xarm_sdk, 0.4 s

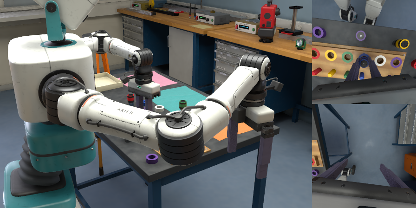R 485 -355 115, 0 0 -100, 0 -100 0, 128. L 374 158 22, 0 0 -100, -44 90 0, 31. Base. Camera -26 -1048 628, 32 86 -39, 93 -35 -2
right.set_servo_cartesian([484.9, -354.7, 115.1, 180.0, 0.0, 0.0])
right.set_gripper_position(850)
left.set_servo_cartesian([374.2, 158.1, 21.7, -179.9, 0.0, -153.8])
left.set_gripper_position(205)
base.move(0.0, 0.0, 0.0)

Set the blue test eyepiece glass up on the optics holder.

right.set_servo_cartesian([485.1, -354.6, 115.1, 180.0, 0.0, 0.0])
left.set_servo_cartesian([373.6, 157.4, 14.0, -179.9, 0.0, -153.8])
left.set_gripper_position(168)
base.move(-0.1, 0.0, 0.0)
